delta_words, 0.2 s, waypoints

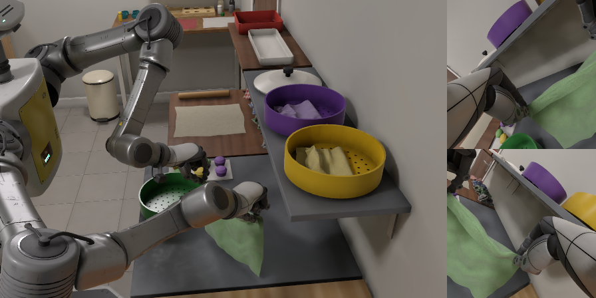R 57 709 811, 28 93 23, 57 -36 74, 0, tips 17 43 133, 18 59 134, 7 48 68, -11 47 60. L -79 711 974, 28 93 24, -78 36 -51, 0, tips 17 -43 133, 18 -58 134, 7 -49 67, -11 -46 60. Base. Camera 919, -1 54 84, 100 3 0

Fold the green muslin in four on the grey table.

R right 15 down 18 away 11 tipaway 2 cw 1 tipright 1t501511496i502489496m500500500r500500500 L right 15 down 17 away 12 tipaway 1 tipright 1t501490496i501510496m500501501r500500500 B500500500
